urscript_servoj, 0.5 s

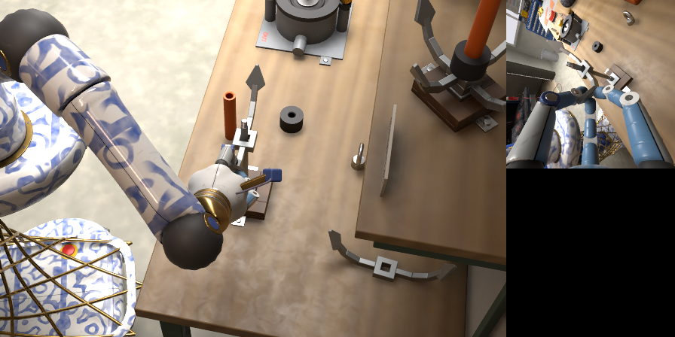R joints 44 43 -11 73 51 102 45, 487 -237 211, 26 78 -56, -13 -55 -82, 8, tips 0 -13 146, 11 7 145, -10 5 145. Torso joints 525. Base. Camera 434 -886 1127, 8 58 -81, 99 -13 0
servoj([0.7670, 0.7520, -0.1866, 1.2664, 0.8853, 1.7794, 0.7919])
rq_move(240)
set_thumb([0.000, -0.013, 0.146])
set_index([0.011, 0.007, 0.145])
set_middle([-0.010, 0.005, 0.145])
set_torso([0.525])
set_base([0.000, 0.000, 0.0000])

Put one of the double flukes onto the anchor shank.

servoj([0.7718, 0.8503, -0.1773, 1.3299, 0.8836, 1.6730, 0.6728])
rq_move(255)
set_thumb([0.002, 0.003, 0.137])
set_index([0.001, -0.008, 0.136])
set_middle([-0.006, -0.006, 0.140])
